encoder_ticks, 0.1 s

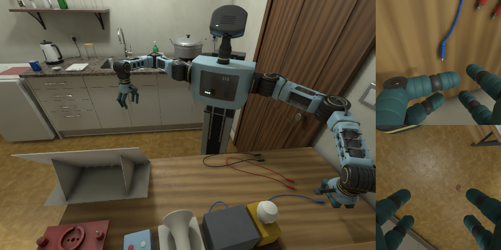R joints 95 126 -86 127 92 -98 14, 235 -497 173, 0 -1 -100, 98 -22 1, 64, tips 19 -40 131, 19 40 131, -19 40 131, -19 -39 131. L joints 87 69 -96 70 79 -102 20, 420 554 99, -35 22 -91, -90 -36 26, 11, tips 19 40 131, 19 13 111, -19 0 125, -19 34 131. Torso joints 729. Base. Camera 939 153 697, -74 -28 -61, -37 93 2
3129,3480,1071,3490,3096,932,2203,64,19,-40,131,19,40,131,-19,40,131,-19,-39,131,3037,2828,954,2844,2950,886,2276,11,19,40,131,19,13,111,-19,0,125,-19,34,131,729,0,0,2048

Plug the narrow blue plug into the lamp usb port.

3128,3479,1071,3489,3096,932,2203,64,19,-40,131,19,40,132,-19,41,131,-19,-40,131,3037,2829,954,2846,2950,886,2277,10,19,40,131,19,14,111,-19,0,125,-19,34,131,729,0,1,2046
